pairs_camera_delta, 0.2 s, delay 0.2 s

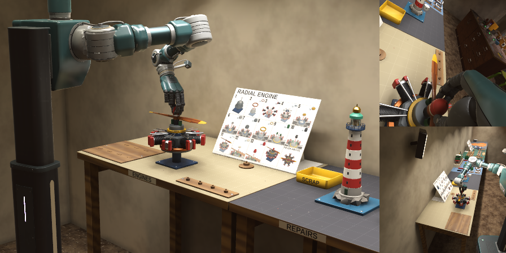R -52 -61 2182, 0 98 20, 40 19 -90, 21, tips 12 28 124, 23 65 125, 6 63 124, -9 40 58, -21 39 53. Base. Camera 1433, 0 -98 -22

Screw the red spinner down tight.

position x=+2 y=+0 z=+1 rotation rx=-0.1 ry=+49.9 rz=+10.8 grip=-15 thumb thumb_x=+7 thumb_y=+29 thumb_z=-11 index index_x=-2 index_y=-13 index_z=-4 middle middle_x=-1 middle_y=-10 middle_z=-4 ring ring_x=-1 ring_y=+1 ring_z=-1 little little_x=+0 little_y=+1 little_z=-1 | base forward=+0 left=+0 turn_left=+0.0
